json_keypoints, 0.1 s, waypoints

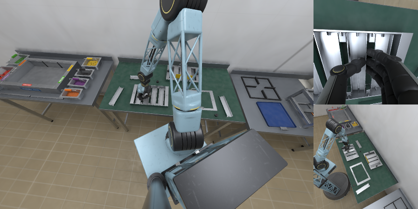R 559 31 33, 7 12 -99, 53 84 14, 0, tips 0 -11 175, 30 9 178, 0 10 178, -30 10 178. Base. Camera 1 173 837, 46 -23 -86, -44 -90 0
{"arm": {"points": [550.4, 16.3, 152.2, 553.3, 22.5, 32.0, 563.9, 39.2, 34.8], "thumb": [0.0, -11.3, 174.8], "index": [30.3, 9.2, 178.0], "middle": [0.0, 9.8, 177.6], "ring": [-30.3, 10.2, 177.5]}, "base": [0.0, 0.0, 0.000]}

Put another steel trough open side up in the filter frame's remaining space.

{"arm": {"points": [551.5, 16.6, 152.2, 553.5, 23.3, 32.0, 564.1, 40.0, 34.8], "thumb": [0.0, -15.2, 173.8], "index": [30.3, 8.1, 178.0], "middle": [0.0, 8.8, 177.6], "ring": [-30.3, 9.2, 177.5]}, "base": [0.1, 0.0, -0.001]}
